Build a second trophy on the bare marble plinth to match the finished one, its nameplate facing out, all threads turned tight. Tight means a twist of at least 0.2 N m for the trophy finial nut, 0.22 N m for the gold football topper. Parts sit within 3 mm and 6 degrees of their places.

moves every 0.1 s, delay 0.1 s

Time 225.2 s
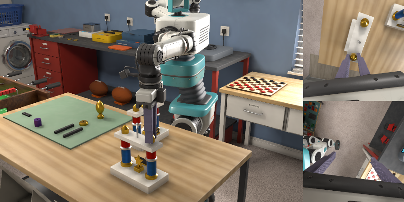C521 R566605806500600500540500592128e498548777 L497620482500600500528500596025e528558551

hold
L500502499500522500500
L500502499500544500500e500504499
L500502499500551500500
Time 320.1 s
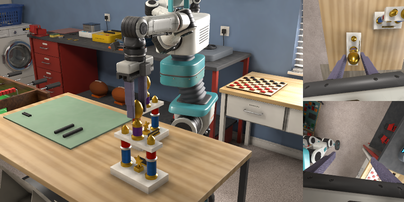C521 R566605806500600500540500592128e498548777 L487602492500600500553500585052e526540555

L500500500
L500500499500500500493
L500500500
L500500500500500500493
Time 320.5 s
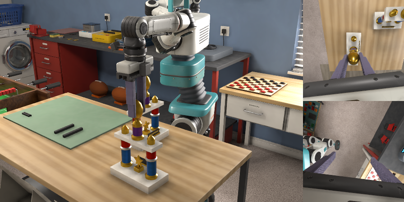C521 R566605806500600500540500592128e498548777 L487602492500600500553500585040e526540555

hold
L500500500500500500493
L500500500500504500500
L500500500500521500500
L500500500500539500500
L500500500500548500500
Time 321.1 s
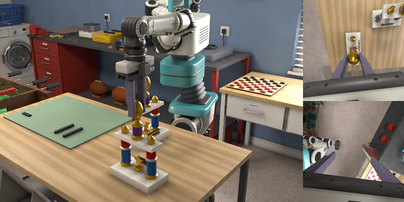C521 R566605806500600500540500592128e498548777 L487602492500600500564500577040e526541555

L500500500500549500500e502508498
L500500500500549500500
L500500500500549500500
L500500500500550500500
